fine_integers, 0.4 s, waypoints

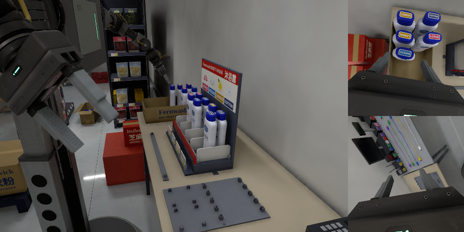R 312 -562 475, 63 -14 -77, -75 16 -64, 70. L 387 711 239, 51 4 -86, 8 -100 0, 82. Base. Camera 430 -843 607, -1 93 -38, 100 0 -1
31153,-56206,47517,-16356,20322,-7391,7024,38661,71055,23878,-30050,-1260,-8355,8202,0,0,0

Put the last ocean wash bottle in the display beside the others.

31171,-56272,47475,-16349,20322,-7387,7024,40801,71608,19174,-29966,-1225,-8400,8202,3,0,1
